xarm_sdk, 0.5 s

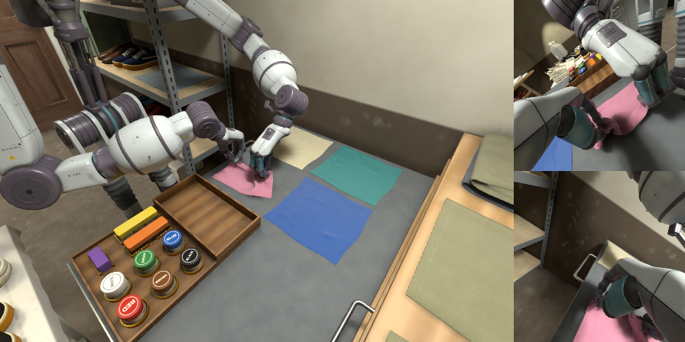R 339 181 41, -2 0 -100, 21 98 -1, 0, tips 23 66 148, 30 81 153, 6 65 152. L 480 180 46, 3 -1 -100, 20 98 0, 0, tips 24 -56 152, 30 -76 153, 6 -61 155. Base. Camera 804 -412 606, -39 66 -64, 87 50 -2
right.set_servo_cartesian([339.0, 181.4, 40.8, -179.6, -0.8, 168.1])
right.set_gripper_position(0)
right.move_thumb(23.2, 66.0, 147.8)
right.move_index(30.0, 81.0, 152.9)
right.move_middle(5.9, 64.6, 151.5)
left.set_servo_cartesian([480.5, 180.0, 46.1, 179.9, 1.8, 168.3])
left.set_gripper_position(0)
left.move_thumb(24.2, -56.2, 151.5)
left.move_index(30.2, -76.0, 152.9)
left.move_middle(5.7, -61.3, 154.7)
base.move(0.0, 0.0, 0.0)

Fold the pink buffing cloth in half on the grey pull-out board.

right.set_servo_cartesian([339.3, 183.4, 37.8, -179.7, 0.0, 168.1])
right.move_thumb(23.4, 71.4, 145.2)
right.move_index(29.8, 74.8, 151.1)
right.move_middle(6.0, 63.4, 150.9)
left.set_servo_cartesian([475.9, 183.5, 41.0, 180.1, 1.0, 168.3])
left.set_gripper_position(1)
left.move_thumb(24.1, -75.4, 143.1)
left.move_index(29.7, -66.4, 149.8)
left.move_middle(6.2, -52.1, 150.0)
base.move(-0.1, 0.0, 0.0)
